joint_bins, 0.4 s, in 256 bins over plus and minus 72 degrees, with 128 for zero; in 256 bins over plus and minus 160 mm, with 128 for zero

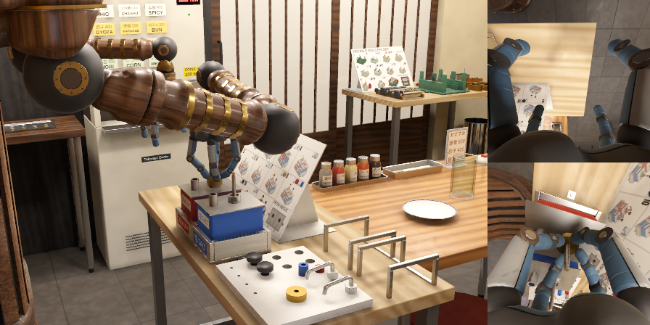R joints -3 69 -80 94 70 -100 121, 523 234 147, 0 0 -100, 88 -48 0, 28, tips 0 -24 175, 24 -6 176, 7 24 176, -26 10 176. L joints 93 87 -93 116 86 -88 -23, 498 570 194, 1 -1 -100, -70 71 -1, 176, tips 0 98 179, 97 0 179, 0 -98 179, -98 0 179. Torso joints 323. Base. Camera -26 -1191 639, 39 87 -29, 91 -42 -2

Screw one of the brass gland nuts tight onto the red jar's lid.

128 129 129 129 129 127 129 60 128 115 132 146 127 134 131 145 134 110 133 134 128 128 128 128 128 128 128 230 128 128 128 128 128 128 128 128 128 128 128 128 128 128 128 128
